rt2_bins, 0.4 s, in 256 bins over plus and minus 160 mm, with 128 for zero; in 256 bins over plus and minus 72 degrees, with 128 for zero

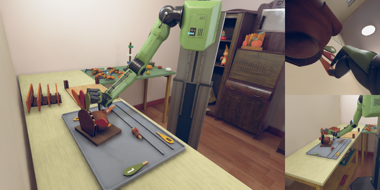R 553 -400 191, 87 -41 29, 23 84 49, 5, tips 14 33 124, 15 62 125, 7 44 67, -10 42 59. Base. Camera 1060 142 495, -85 -38 -37, -43 90 6

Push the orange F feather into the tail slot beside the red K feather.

0 128 130 125 128 126 126 255 128 128 128 128 128 128 128 128 129 128 128 128 128 128 128
